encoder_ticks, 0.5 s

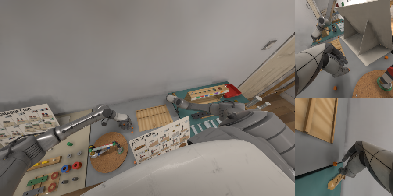R joints 15 53 -56 61 -66 -17 84, 591 -514 41, 43 -56 -71, 80 60 0, 12, tips 15 31 134, 17 71 136, 7 47 80, -11 43 71. L joints 47 31 -75 95 90 -55 -35, 445 3 121, -31 5 -95, 14 99 0, 11, tips 16 -37 134, 25 -64 135, 7 -64 135, -11 -65 131. Torso joints 944. Base. Head -24 52. Camera 124 -33 856, 56 -25 -79, -41 -91 0
2214,2650,1409,2745,1295,1859,3006,12,15,31,134,17,71,136,7,47,80,-11,43,71,2578,2405,1198,3124,3070,1427,1652,11,16,-37,134,25,-64,135,7,-64,135,-11,-65,131,944,0,0,2048,1774,2640

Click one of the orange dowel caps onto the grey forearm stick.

2223,2613,1432,2661,1110,1888,3169,12,15,30,134,16,71,136,6,47,81,-11,43,72,2578,2405,1198,3125,3069,1427,1652,11,17,-37,134,25,-64,135,7,-64,135,-11,-65,131,944,0,0,2048,1774,2640
